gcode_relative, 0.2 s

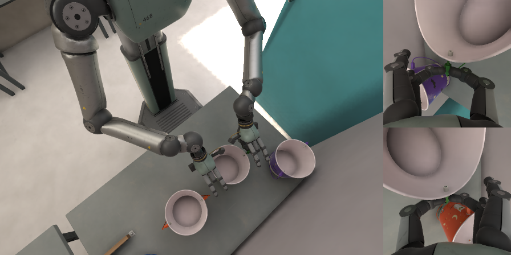R 609 -154 123, 54 2 -84, 83 -16 53, 4, tips 0 -12 129, 23 78 145, 0 10 131, -23 78 145. L 633 46 124, 61 -17 -78, -78 3 -62, 4, tips 0 12 129, 23 -78 145, 0 -10 131, -23 -78 145. Base. Camera 648 -282 1029, -27 21 -94, 62 78 -1

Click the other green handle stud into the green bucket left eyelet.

T1 G91 G1 X0.0 Y0.0 Z0.0 A0.0 B0.0 C0.0 S0.0
T2 G91 G1 X-1.2 Y-4.0 Z0.3 A0.0 B0.0 C0.0 S0.0
